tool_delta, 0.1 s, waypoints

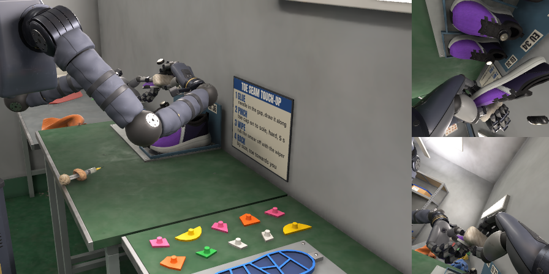R -142 367 1591, -59 43 68, -16 -89 43, 32, tips 17 22 125, 21 69 126, 4 69 125, -12 68 121, -28 64 110. L -180 392 1610, 89 -36 -27, -32 -93 19, 17, tips 15 -31 123, 21 -64 125, 5 -63 124, -13 -59 121, -28 -62 109. Base. Camera 1504, 0 34 94, 100 0 0

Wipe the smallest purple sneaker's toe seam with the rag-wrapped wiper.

R528495498500499500486t500528491i499482495m500491497r500497499l500500500 L499502502500500501486t498475490i500518494m500512495r501501499l500499500 B500500500
